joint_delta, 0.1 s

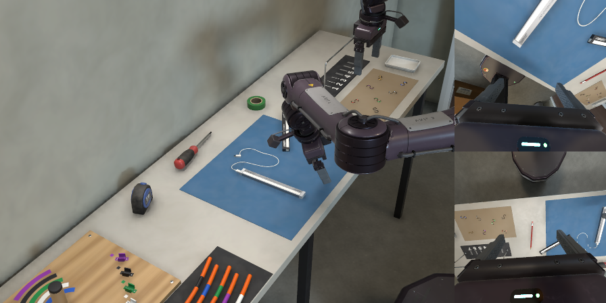R joints 122 27 -110 94 -84 28 154, 498 -121 243, 0 0 -100, 0 100 0, 110. L joints 94 54 -101 96 -73 24 -9, 468 192 102, -16 -38 -91, 61 -76 22, 110. Torso joints 678. Camera -34 1266 1038, 48 -63 -61, -82 -58 -4

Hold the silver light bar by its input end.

R502500501499498502499500 L581449412493507499416500 T497
